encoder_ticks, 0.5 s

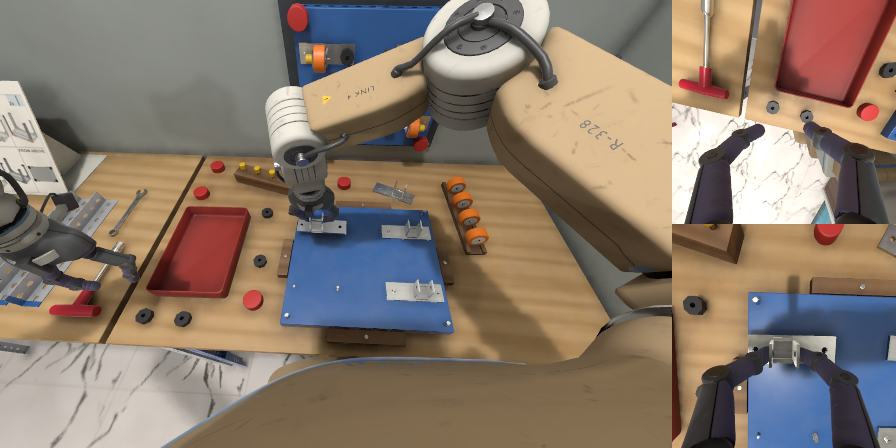R joints 103 -9 -118 78 -66 3 -75, 448 -58 80, 25 -7 -97, -30 -95 0, 23, tips 0 -20 144, 0 20 146. L joints 111 49 -105 118 -84 12 -113, 347 321 154, 0 0 -100, 0 -100 0, 45, tips 0 31 146, 0 -30 146. Torso joints 515. Base. Camera 92 -16 554, 56 -14 -81, -25 -97 0
3220,1946,700,2934,1295,2083,1192,23,0,-20,144,0,20,146,3315,2607,848,3387,1092,2180,767,45,0,31,146,0,-30,146,515,0,0,2048

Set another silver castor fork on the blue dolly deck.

3218,1927,690,2911,1284,2089,1188,8,0,19,120,0,-35,99,3315,2607,848,3387,1092,2180,766,45,0,32,146,0,-30,146,515,0,0,2048
